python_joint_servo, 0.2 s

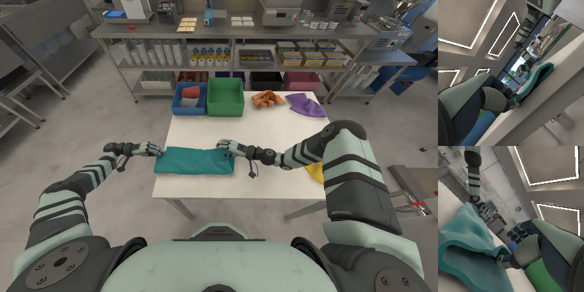R joints 94 22 14 95 -70 -1 -92, 473 -12 843, 25 70 -67, 22 63 74, 45, tips 13 10 104, 18 67 105, 3 68 105, -10 69 102. L joints 52 52 89 48 -36 -89 -92, 476 280 814, 5 -77 -64, -5 64 -77, 0, tips 12 -31 106, 16 -43 106, 4 -43 107, -11 -38 102. Torso joints 688. Base. Head 0 56. Camera 126 1 1409, 56 0 -83, 0 -100 0
right.servo_j([1.639, 0.376, 0.244, 1.656, -1.214, -0.011, -1.599])
right.gripper.move(0.045)
right.move_thumb(0.013, 0.010, 0.104)
right.move_index(0.018, 0.067, 0.105)
right.move_middle(0.003, 0.068, 0.105)
right.move_ring(-0.010, 0.069, 0.102)
left.servo_j([0.903, 0.912, 1.559, 0.842, -0.635, -1.553, -1.607])
left.gripper.move(0.000)
left.move_thumb(0.012, -0.031, 0.106)
left.move_index(0.016, -0.043, 0.106)
left.move_middle(0.004, -0.043, 0.107)
left.move_ring(-0.011, -0.038, 0.102)
torso.move(0.688)
base.move(0.000, 0.000, 0.000)
head.move(0.000, 0.978)

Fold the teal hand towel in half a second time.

right.servo_j([1.637, 0.378, 0.243, 1.653, -1.216, -0.014, -1.598])
right.gripper.move(0.036)
right.move_thumb(0.013, 0.015, 0.104)
right.move_index(0.018, 0.062, 0.105)
right.move_middle(0.003, 0.063, 0.105)
right.move_ring(-0.010, 0.064, 0.102)
left.servo_j([0.903, 0.912, 1.559, 0.841, -0.634, -1.553, -1.608])
left.move_thumb(0.014, -0.054, 0.096)
left.move_index(0.016, -0.028, 0.099)
left.move_middle(0.004, -0.034, 0.102)
